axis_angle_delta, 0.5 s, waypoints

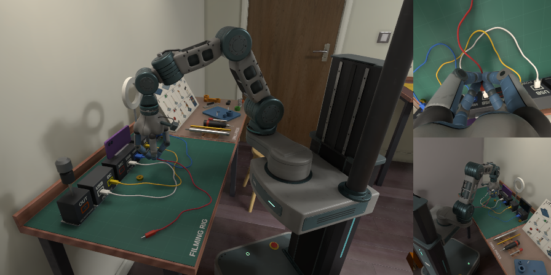R 484 -193 904, 1 -2 -100, 100 -7 1, 6, tips 0 -10 156, 11 0 156, 0 15 158, -17 0 158. Base. Camera 551 588 1361, -29 -84 -46, -95 32 0

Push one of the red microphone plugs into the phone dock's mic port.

position: 3.7 1.6 -4.1; rotation: 0.00 -0.01 1.00 14.1; gripper: 0.0; thumb: 0.0 0.2 -0.1; index: -0.5 0.0 -0.3; middle: 0.0 -0.9 -0.5; ring: 1.0 0.0 -0.5
